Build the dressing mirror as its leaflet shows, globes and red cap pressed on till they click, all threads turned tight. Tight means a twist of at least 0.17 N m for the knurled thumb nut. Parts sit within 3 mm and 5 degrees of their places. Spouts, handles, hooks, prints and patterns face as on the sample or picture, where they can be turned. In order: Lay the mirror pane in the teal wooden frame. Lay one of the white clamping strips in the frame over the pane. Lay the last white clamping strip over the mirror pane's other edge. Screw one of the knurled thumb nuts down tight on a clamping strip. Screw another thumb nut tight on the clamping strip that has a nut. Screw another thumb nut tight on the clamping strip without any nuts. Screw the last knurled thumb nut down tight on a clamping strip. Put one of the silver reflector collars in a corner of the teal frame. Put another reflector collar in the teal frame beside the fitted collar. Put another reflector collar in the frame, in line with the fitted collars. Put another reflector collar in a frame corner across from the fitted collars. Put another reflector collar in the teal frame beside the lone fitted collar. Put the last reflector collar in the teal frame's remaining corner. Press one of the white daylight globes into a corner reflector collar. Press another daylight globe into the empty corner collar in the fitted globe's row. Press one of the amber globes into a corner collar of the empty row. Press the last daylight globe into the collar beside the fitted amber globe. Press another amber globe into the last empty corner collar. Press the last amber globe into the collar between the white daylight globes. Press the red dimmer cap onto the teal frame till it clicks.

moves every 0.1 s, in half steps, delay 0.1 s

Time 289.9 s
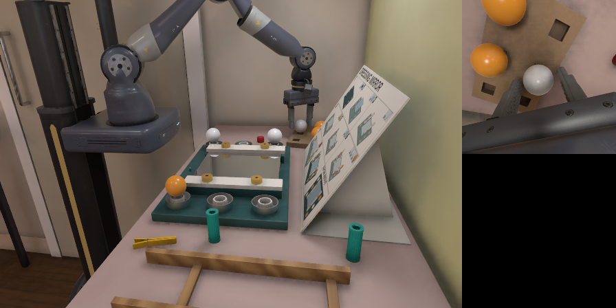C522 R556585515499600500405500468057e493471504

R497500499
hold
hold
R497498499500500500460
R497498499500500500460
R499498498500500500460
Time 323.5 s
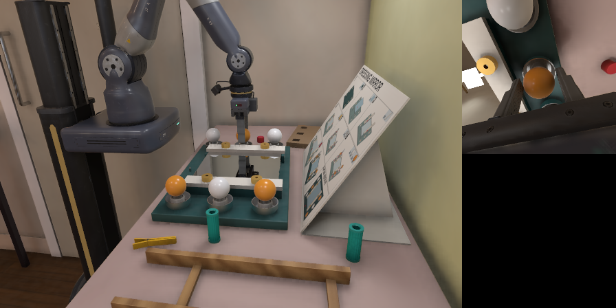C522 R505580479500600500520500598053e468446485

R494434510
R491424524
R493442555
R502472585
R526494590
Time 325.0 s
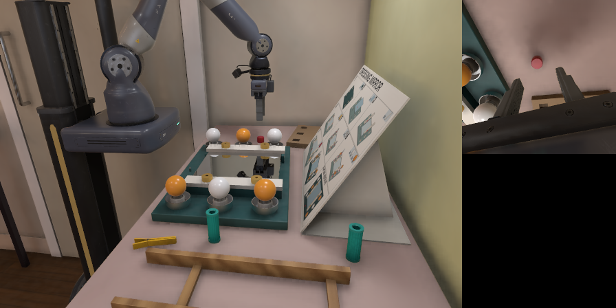C522 R521573510499600500521500598053e471447502

hold
hold
R497516495500500500483
R496538493
R496554493
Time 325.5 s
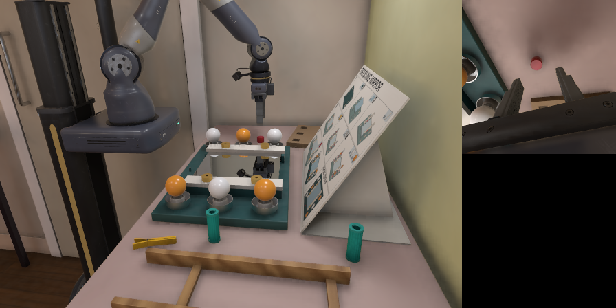C522 R521576510500600500520500598050e472449502

R497558495
R498552497
R499540498
R497530499
R497520499
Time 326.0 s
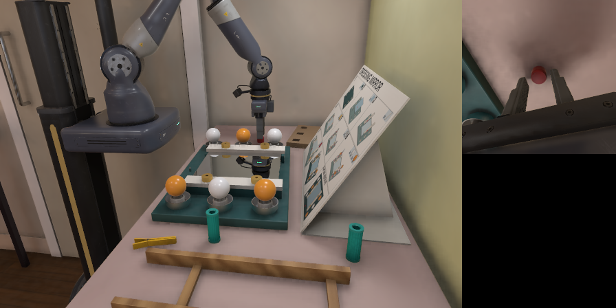C522 R521590509499600500520500598036e482457503

hold
hold
hold
R499500498500500500464
hold
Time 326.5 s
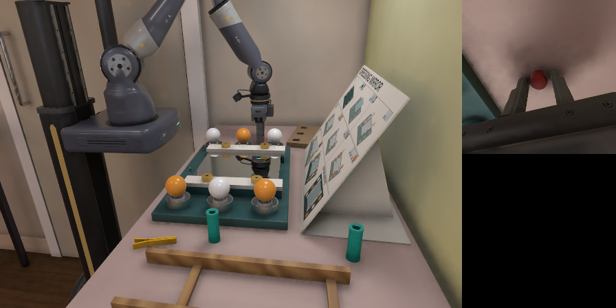C522 R520593509499600500520500598035e483458503

hold
hold
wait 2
R497486499
R497466499
R497444499
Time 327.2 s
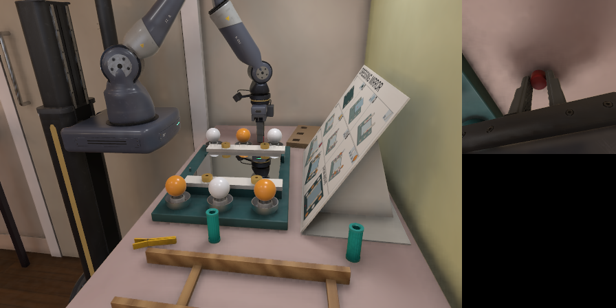C522 R521593509499600500520500598023e483458503

R499424498
R493408497
R484396493
R458406481
R424440462
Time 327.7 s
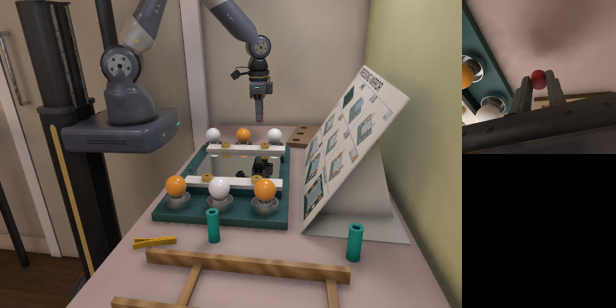C522 R519571508500600500520500598023e468445501

R404472441
R406492425
R413500412
R419502404
R427500401
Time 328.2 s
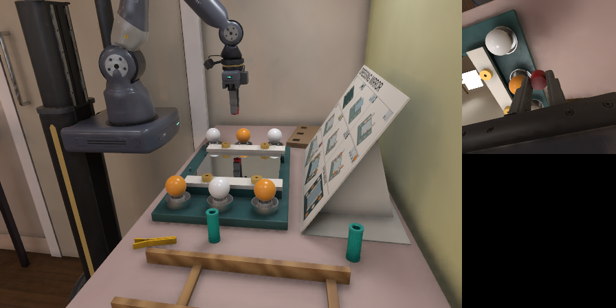C522 R499563494500600501520499598023e448435493

R432500398
R435500399
R439502401
R447504408
R451508415
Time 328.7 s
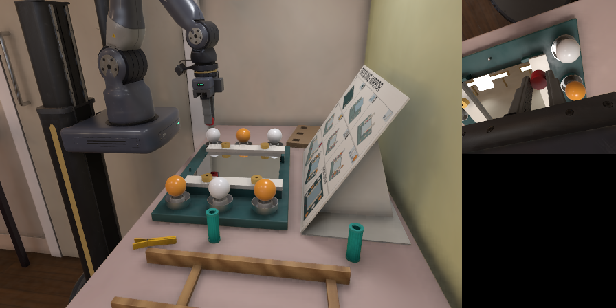C522 R480563466500600501521499598023e438433484

R456514426
R461518435
R470524446
R477532458
R485536472
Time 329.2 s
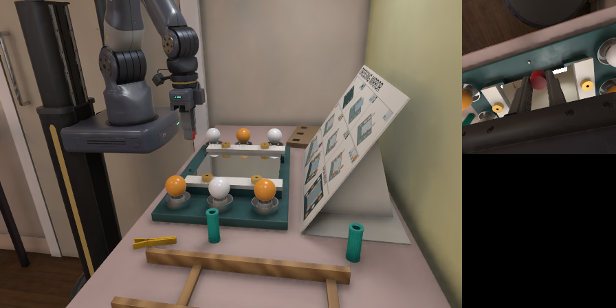C522 R469567447500600501521499598023e438435475

R494534485
R497528495
R499520498
R500512500
hold
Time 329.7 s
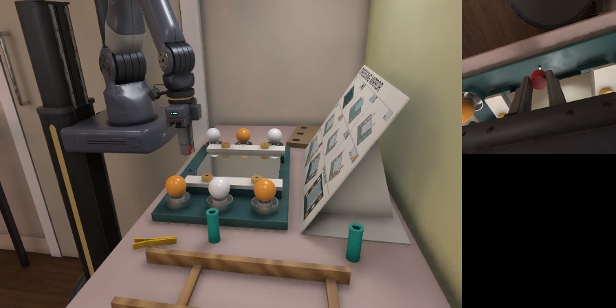C522 R467575443500600501520499598023e444438466

hold
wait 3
R501500502
hold
hold
hold
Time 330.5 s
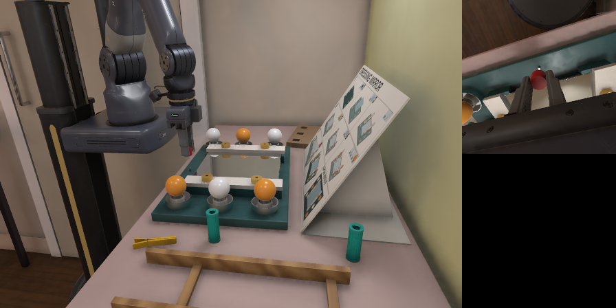C522 R467576444500600501521499598023e445439466

R500522500
R503542501
R504544500
R502532499
R500522500
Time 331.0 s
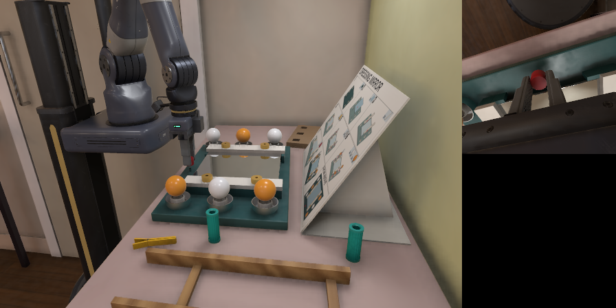C522 R468583444500600501521499598023e450443461

R500516500
hold
hold
hold
R498504501
R498510501
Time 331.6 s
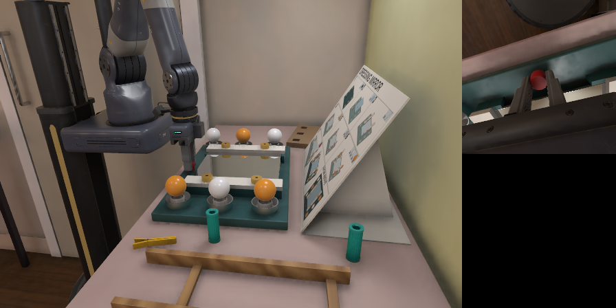C522 R468586444500600501521499598023e453445458

R500516500
R500520500
R499522503
R501526502
R499528503
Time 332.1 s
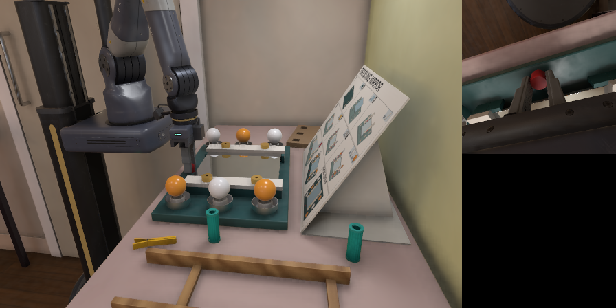C522 R468588444500600500521500598024e454447456

R499524503
R498512501
R498504501
hold
R499502503
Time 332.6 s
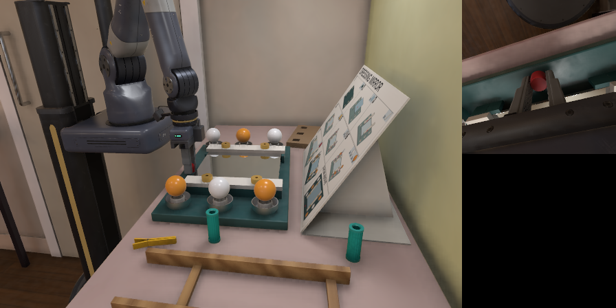C522 R468589444500600500521500598023e455447456

hold
hold
R498500501
R500498500
hold
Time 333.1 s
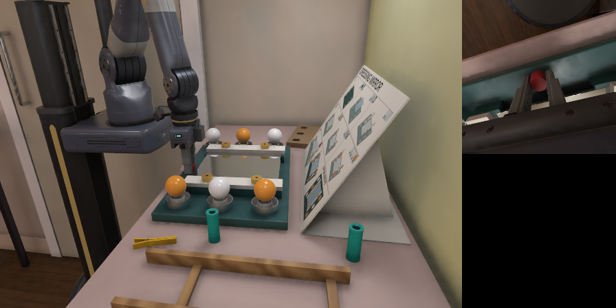C522 R468589444500600500521500598023e455447456

hold
R500498500500498500515
hold
hold
hold
